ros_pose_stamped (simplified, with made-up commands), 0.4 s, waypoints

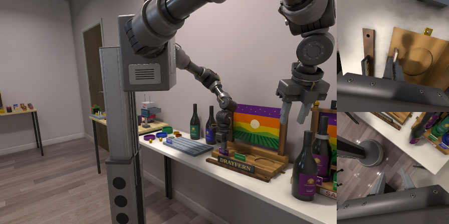R 506 -293 391, -4 34 -94, 99 10 0, 40. L 402 285 60, 2 0 -100, 70 72 1, 4. Base. Camera 215 -918 542, -12 97 -19, 99 11 -4
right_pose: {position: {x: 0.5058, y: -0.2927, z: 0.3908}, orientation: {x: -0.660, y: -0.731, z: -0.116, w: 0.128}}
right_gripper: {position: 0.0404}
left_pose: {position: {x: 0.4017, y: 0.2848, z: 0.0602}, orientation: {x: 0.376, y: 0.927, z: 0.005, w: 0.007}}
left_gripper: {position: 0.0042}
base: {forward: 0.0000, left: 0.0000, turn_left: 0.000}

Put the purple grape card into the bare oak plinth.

right_pose: {position: {x: 0.5057, y: -0.2926, z: 0.3909}, orientation: {x: -0.660, y: -0.731, z: -0.116, w: 0.128}}
left_pose: {position: {x: 0.4002, y: 0.2827, z: 0.0561}, orientation: {x: 0.376, y: 0.927, z: 0.018, w: 0.011}}
left_gripper: {position: 0.0045}
